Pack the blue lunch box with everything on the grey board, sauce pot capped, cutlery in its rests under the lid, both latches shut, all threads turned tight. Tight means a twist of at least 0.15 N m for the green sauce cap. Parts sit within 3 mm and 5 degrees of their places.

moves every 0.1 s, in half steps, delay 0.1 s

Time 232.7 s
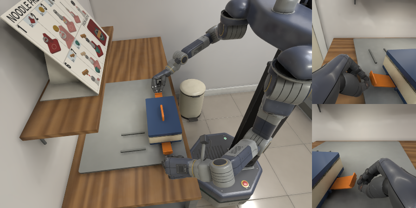C546 R496677439489573433401487502000t515542624i524551625m507550626r490541561l478540556e587635524 L505675340476573564597513521000t515460623i517448626m506457569r490459561l478460555e598672353

R505474468 L499476530
R504466472 L500466526
R504464472 L500464526
R505466470 L499464530
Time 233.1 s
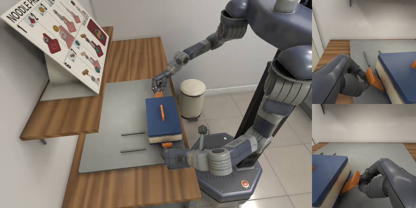C546 R496672432489573433401487502000t515542624i524550625m507550626r490541561l478540556e587643518 L505670346476573564597513521000t515460623i517448626m506457569r490459561l478460555e600672356

R506470464 L499470532
R506478462 L499478534
R506486464 L499486534
R505492470 L498492528
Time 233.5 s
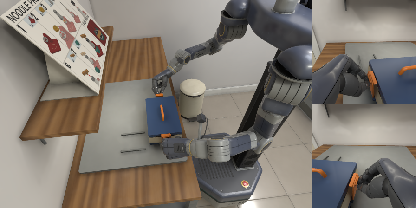C546 R497666424489573433401487502000t515542624i524550625m507550626r490541561l478540556e584649513 L504665354476573564597513521000t515460623i517448626m506457569r490459561l478460555e600672355

R504496476 L499496522
R505498483 L501498518t501494498i501505498
R507498483498498500500 Lt501492498i501506498m500499498r500499498l501500498
Lm500500497
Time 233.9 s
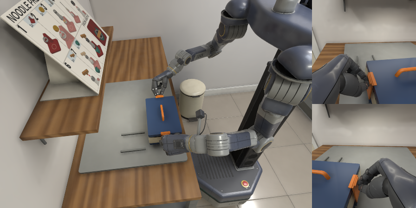C546 R497666422488574434401487503000t514541625i523548624m507550625r490541561l478540556e583652510 L504664356475574563597513522000t514460623i517449625m506456569r490459561l478460555e601672356

Rt501504498 Li502507498m500500497r500499498l500499498
R508498485i501501501 Lm500500498r499499498
Lt502493498i502508497l500499499
R507496495 L503498507i501508497m500499499
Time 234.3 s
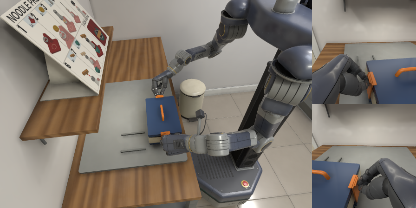C546 R497666422488574434401487503000t514540624i522548624m507550625r490541561l478540556e583653510 L503664356475574563597513522000t514459624i517449626m506456565r490458558l478459553e601672356

R504492511r500501500 L504494488t502492498i501508497
R503486533t500504499i501502500m500500499 L507486467500504500500t502494499i501507498m500500501
R502476553502498498500t500499500i501505501m500504500r500500502l500500501e506444552 L512474447498502500500t501499499i500501499m500501504r500500502l501502502
R507460558507498497500t500493500i501510501m500508500l501499503e499430559 L519460444494502497500t501507500i499493500m500501508r500502506l500501503e475498439
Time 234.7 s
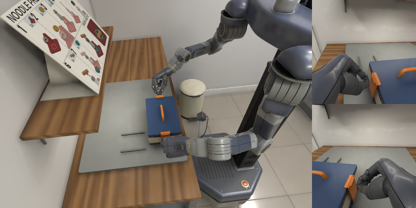C546 R497663427490573433401488502000t515541624i524550625m507550625r490541561l478540556e584649513 L504662351477574563597513520000t514459624i517448626m506456565r490458558l478458553e599672354

R514442553509496497500t499486500i501515500m500514500r500500503 L524442449491504494500t501513500i498484501m500501508r500501504l501502506e470492420
R519430548511494496500t500492500i500508499m500508500r500500502l501499503 L528432452491504493500t501506501i499489501
R519428546513494494500t500488500i499512499m500512500r500500502l500500502 L529428456491506493500t500511500i499488499r500500502l501501504
R518438539511496496500t500495500i499505500m500505500l500500501 L526438464491506493500t500504500i500497499l500500502
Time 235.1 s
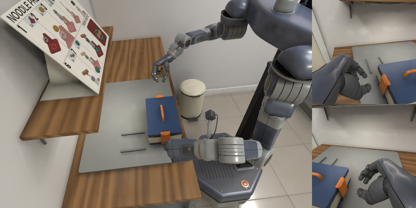C546 R500650439494578438400491498017t514531624i525563625m507562625r490541564l479539559e584632525 L510649340482578559598510517007t515468625i516437627m506457574r490459562l479461558e593670338

R514452529507496497500t501489500i499512500m500512500r500499501 L519452473493504495500t500511500i499490499r500500502
R509470518505498497500t501491500i500509500m500510500 L513470484496502497500t500511500i499489500r500500502
L507488493
hold
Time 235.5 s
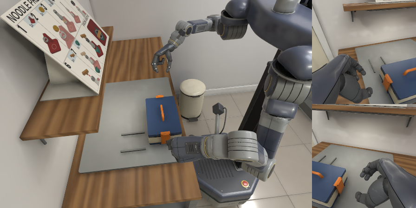C546 R503642445497582443400493496040t515520624i524575625m507575625r490540566l479539559e584620530 L513640335486582556599508514023t515480624i515426626m506457574r490459565l478461560e587665325

Li500499500r500501501
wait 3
R502500502
hold
hold
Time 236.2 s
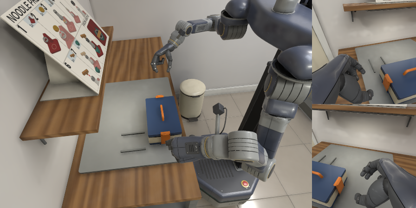C546 R502642445497582442400494495044t515518624i524576625m507577625r490540566l479539559e585620530 L513641335486581556599508514028t515483624i515424626m506457574r490460566l478461560e587665324

hold
hold
hold
hold
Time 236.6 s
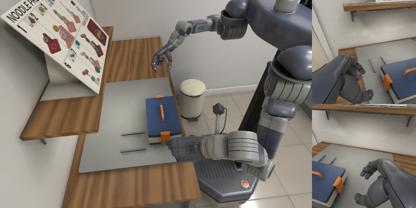C546 R502642445497582442400494495044t515518624i524576625m507577625r490540566l479539559e585620530 L513641335486581556599508514028t515483624i515424626m506457574r490460566l478461560e587665324

hold
hold
hold
hold
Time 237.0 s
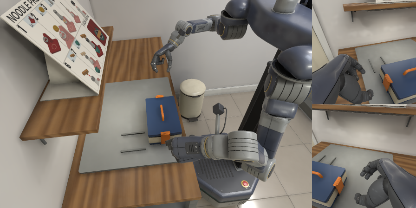C546 R502642445497582442400494495044t515518624i524576625m507577625r490540566l479539559e585620530 L513641335486581556599508514028t515483624i515424626m506457574r490460566l478461560e587665324

done
